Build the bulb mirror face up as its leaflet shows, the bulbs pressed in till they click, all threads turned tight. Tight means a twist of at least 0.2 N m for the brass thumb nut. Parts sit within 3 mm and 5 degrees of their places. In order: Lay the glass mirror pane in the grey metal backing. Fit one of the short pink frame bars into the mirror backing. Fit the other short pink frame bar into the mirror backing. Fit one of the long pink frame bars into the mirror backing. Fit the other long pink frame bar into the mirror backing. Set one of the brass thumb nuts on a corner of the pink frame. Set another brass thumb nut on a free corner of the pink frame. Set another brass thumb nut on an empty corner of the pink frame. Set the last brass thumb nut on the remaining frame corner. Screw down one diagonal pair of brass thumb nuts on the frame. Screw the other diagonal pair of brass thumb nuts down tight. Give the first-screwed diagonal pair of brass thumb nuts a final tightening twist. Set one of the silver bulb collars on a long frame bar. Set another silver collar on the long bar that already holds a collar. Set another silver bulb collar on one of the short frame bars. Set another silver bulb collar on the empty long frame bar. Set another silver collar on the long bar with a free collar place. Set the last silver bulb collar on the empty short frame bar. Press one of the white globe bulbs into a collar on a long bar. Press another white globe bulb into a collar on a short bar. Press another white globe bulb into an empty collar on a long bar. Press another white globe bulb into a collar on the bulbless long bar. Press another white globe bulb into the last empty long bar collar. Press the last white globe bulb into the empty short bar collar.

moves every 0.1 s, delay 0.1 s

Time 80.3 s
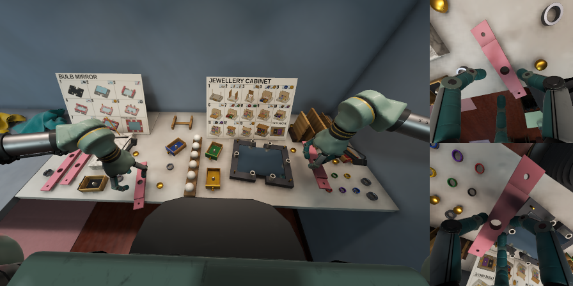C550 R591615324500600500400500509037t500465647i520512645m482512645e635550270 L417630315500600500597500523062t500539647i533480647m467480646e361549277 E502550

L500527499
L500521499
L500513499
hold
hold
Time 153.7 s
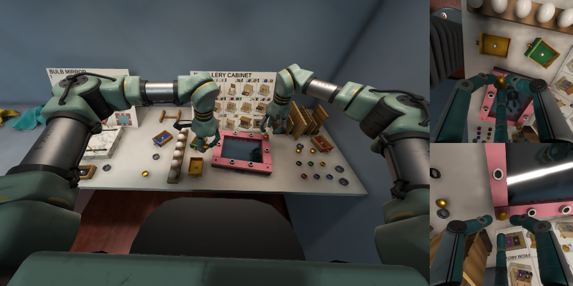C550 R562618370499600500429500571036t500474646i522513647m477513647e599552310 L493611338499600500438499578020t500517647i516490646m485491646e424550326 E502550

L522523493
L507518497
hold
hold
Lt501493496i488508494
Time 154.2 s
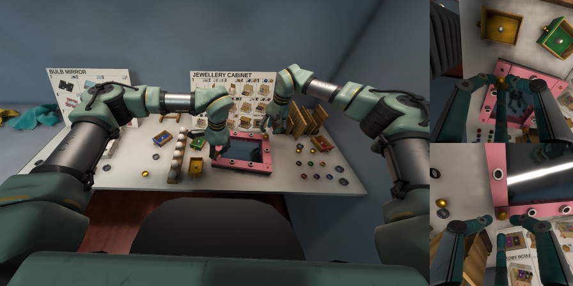C550 R562618370499600500429500571036t500474646i522513647m477513647e599552310 L499618337500600500438500578020t500517647i516490646m485491646e430554327 E502550

hold
hold
hold
hold
R498498499 L497498499
hold
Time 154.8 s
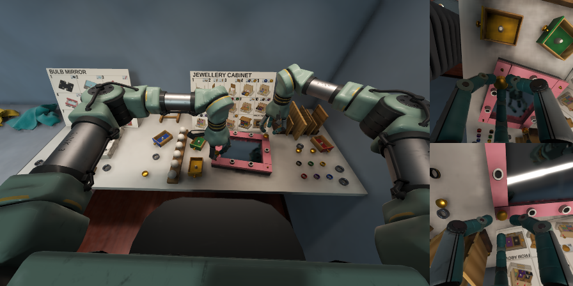C550 R562618370499600500429500571036t500474646i522513647m477513647e599552310 L499618337500600500438500578020t500517646i516490646m485491646e430555327 E502550

hold
hold
L499499499
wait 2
L499512500500499500500
L499523501
L499529501
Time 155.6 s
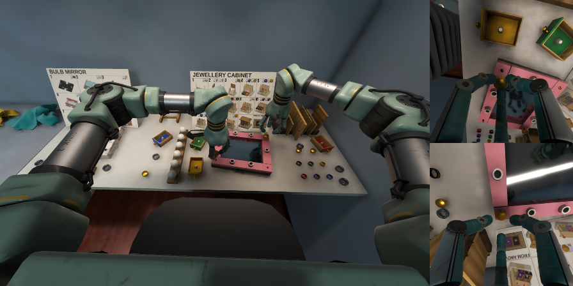C550 R561618370499600500429500571036t500474646i522513647m477513647e599552310 L499619337500600500437500578020t500517646i516490646m485491646e429555327 E502550

L499524500t501493497i489508494m510504495
L499518499
L499514499
hold
L499504499
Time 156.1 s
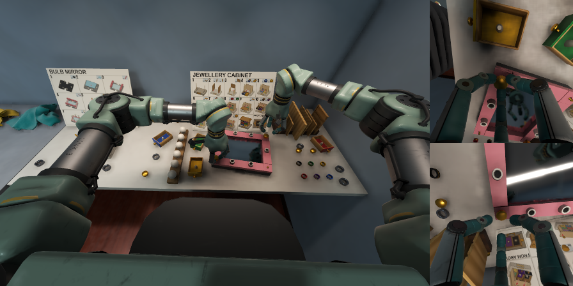C550 R561618370499600500429500571036t500474646i522513647m477513647e599552310 L499628337500600500437500578020t500517646i516491646m485491646e430561326 E502550

hold
hold
L499500498500522500500
L499500498500544500500
L499500498500563500500
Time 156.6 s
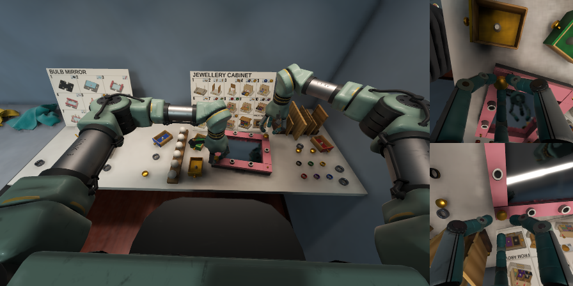C550 R561618370499600500429500571036t500474646i522513647m477513647e599552310 L499629338500600500444500583020t500517646i516491646m485491646e430562326 E502550

L499500498500570500500
L498500498500572500500
L498500498500572500500
L498500499500572500500
L498500499500572500500
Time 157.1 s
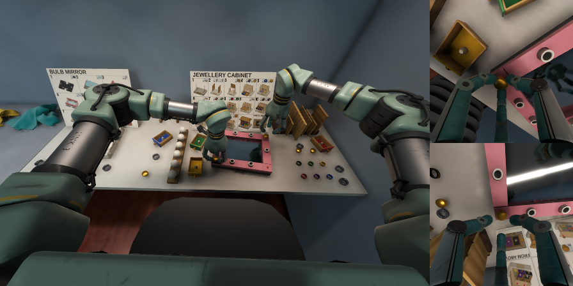C550 R561618370499600500429500571036t500474646i522513647m477513647e599552310 L499629338500600500535500594020t500518646i516491646m484492646e431554327 E502550

L498500499500572500500
L498500499500572500500
L498500499500573500500
L498500499500573500500
L499500499500572500500
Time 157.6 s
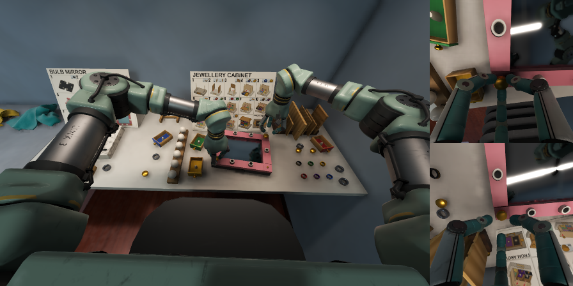C550 R561618371499600500429500571036t500474646i522513647m477513647e599552310 L499629338500600500598500521020t500518646i516491646m484492646e432548327 E502550

L499500499500572500500
L499500499500572500500
L499500499500572500500
L499500499500572500500
L499500499500572500500
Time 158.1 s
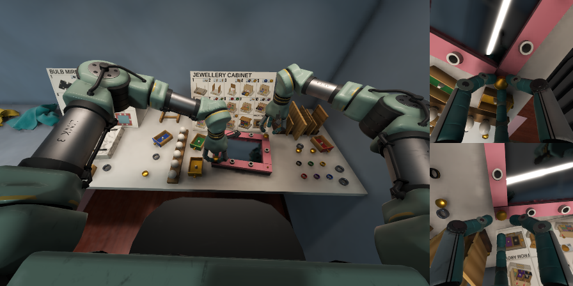C550 R561618371499600500429500571036t500474646i522513647m477513647e599552310 L499630337500600500564500423020t500517646i516491646m484492646e435541327 E502550

L499500499500573500500
L499500499500573500500
L499500499500573500500t501492497i490507495m511502496
L499500499500569500500
L500500499500550500500
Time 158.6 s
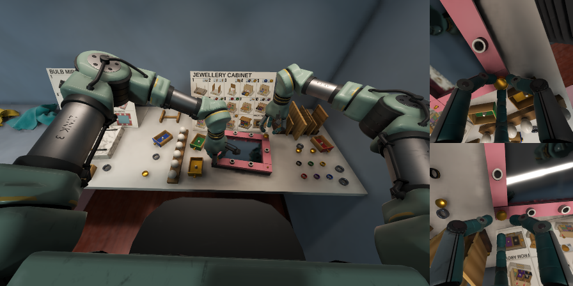C550 R561618371499600500429500571036t500474646i522513647m477513647e599552310 L498630338500600500480500402020t500517646i516491646m485491646e437538327 E502550

hold
L500500499500511499500
hold
hold
L500500499500500500500
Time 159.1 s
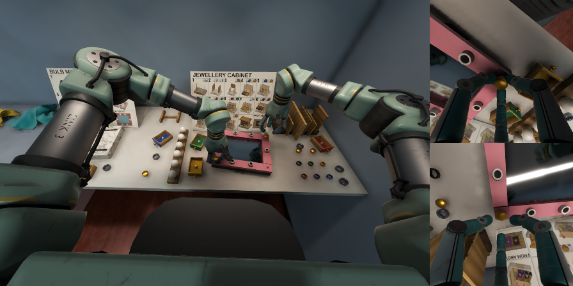C550 R561618371499600500429500571036t500474646i522513647m477513647e599552310 L499630338500600500448500414020t500517646i516491646m485491646e438536327 E502550

hold
Lt500496499i495503498m505502498
Lt500499500i499500500m501500500
Lt500501500i501499500m499499500
Lt500503500i502499500m498498500
Lt500504500i503498500m497498500
Lt500506500i505497500m495497500
hold
